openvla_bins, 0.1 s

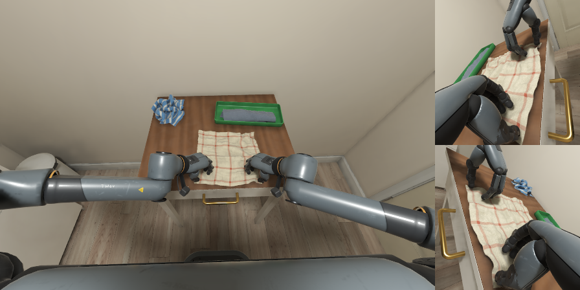R 146 115 680, -2 56 83, -66 -63 41, 33, tips 17 22 124, 26 71 124, 6 71 124, -15 72 121. L -59 115 682, 3 56 83, -74 57 -36, 33, tips 17 -22 123, 26 -71 125, 6 -71 125, -15 -72 121. Base. Head -2 54. Camera 1441, 0 -59 -81

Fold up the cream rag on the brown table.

128 129 129 128 128 128 87 128 128 128 128 128 128 128 128 128 128 128 128 128 129 129 128 128 128 87 128 128 128 128 128 128 128 128 128 128 128 128 128 128 128 128 128
